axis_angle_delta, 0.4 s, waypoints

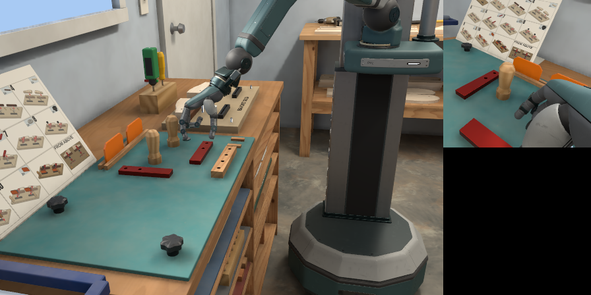R 586 -495 861, 48 9 -87, 20 -98 0, 37, tips 15 11 124, 15 82 125, 6 44 74. Base. Camera 1629 -168 1284, -89 -22 -39, -23 97 -3

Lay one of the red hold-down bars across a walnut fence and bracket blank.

position: 1.1 1.0 -1.5; rotation: 0.31 -0.87 0.37 0.9; gripper: 3.7; thumb: 0.0 -0.1 0.0; index: 0.0 0.1 0.0; middle: 0.0 0.0 0.0
base: 0.0 0.0 0.0
